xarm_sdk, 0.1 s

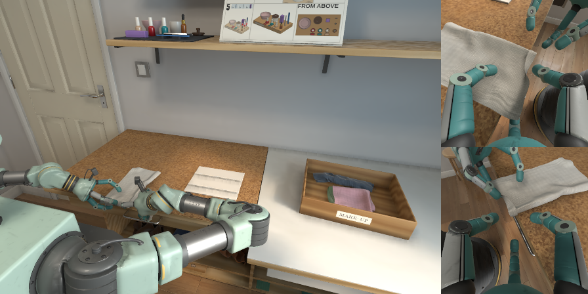R 437 -8 24, 31 76 -57, 69 -60 -41, 62, tips 0 -39 146, 34 19 147, -34 19 146. L 459 108 11, 33 -74 -58, -67 -62 41, 68, tips 0 43 146, 36 -21 146, -36 -21 146. Base. Camera -168 -502 666, 85 23 -47, 26 -97 1
right.set_servo_cartesian([436.6, -8.3, 23.5, -144.2, -44.9, 21.9])
right.set_gripper_position(369)
right.move_thumb(0.0, -38.9, 146.2)
right.move_index(33.6, 19.4, 146.7)
right.move_middle(-33.6, 19.4, 146.5)
left.set_servo_cartesian([458.7, 108.5, 10.6, 145.0, -44.7, -21.0])
left.set_gripper_position(407)
left.move_thumb(0.0, 42.7, 146.3)
left.move_index(36.2, -20.9, 146.1)
left.move_middle(-36.1, -20.9, 146.2)
base.move(0.0, 0.0, 0.0)

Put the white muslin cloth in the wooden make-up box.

right.set_servo_cartesian([436.7, -8.1, 23.5, -144.1, -44.9, 21.8])
right.set_gripper_position(370)
right.move_thumb(0.0, -39.0, 146.2)
right.move_index(33.7, 19.5, 146.6)
right.move_middle(-33.7, 19.6, 146.4)
left.set_servo_cartesian([458.2, 110.6, 14.2, 145.3, -44.4, -20.6])
left.set_gripper_position(377)
left.move_thumb(0.0, 40.3, 146.3)
left.move_index(34.2, -19.9, 146.0)
left.move_middle(-34.0, -19.9, 146.1)
base.move(0.2, 0.0, 0.0)
